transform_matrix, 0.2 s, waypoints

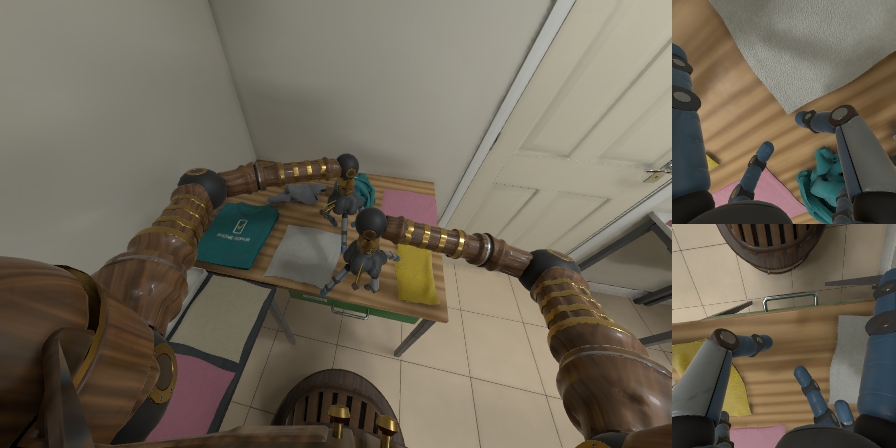R 493 -6 882, -1 -1 -100, 80 59 -1, 52, tips 0 -36 179, 145 0 158, 0 36 179, -146 0 157. L 725 93 882, 0 0 -100, -14 99 0, 52, tips 0 36 179, 146 0 158, 0 -36 179, -146 0 158. Base. Head 11 49. Camera 115 15 1593, 64 12 -76, 18 -98 0
right matrix: -0.593 0.805 -0.006 0.493 0.805 0.593 -0.006 -0.006 -0.001 -0.009 -1.000 0.882; gripper: 0.052; thumb: 0.000 -0.036 0.179; index: 0.145 0.000 0.158; middle: 0.000 0.036 0.179; ring: -0.146 0.000 0.157
left matrix: -0.990 -0.140 0.001 0.725 -0.140 0.990 -0.002 0.093 -0.001 -0.002 -1.000 0.882; gripper: 0.052; thumb: 0.000 0.036 0.179; index: 0.146 0.000 0.158; middle: 0.000 -0.036 0.179; ring: -0.146 0.000 0.158
base: 0.000 0.000 0.000
head: 0.184 0.855

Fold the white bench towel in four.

right matrix: -0.725 0.689 -0.004 0.499 0.689 0.725 -0.001 0.079 0.002 -0.003 -1.000 0.878
left matrix: -0.999 -0.044 0.000 0.726 -0.044 0.999 -0.002 0.142 0.000 -0.002 -1.000 0.877; gripper: 0.051; index: 0.146 0.000 0.157; ring: -0.146 0.000 0.157
base: 0.001 0.000 0.000
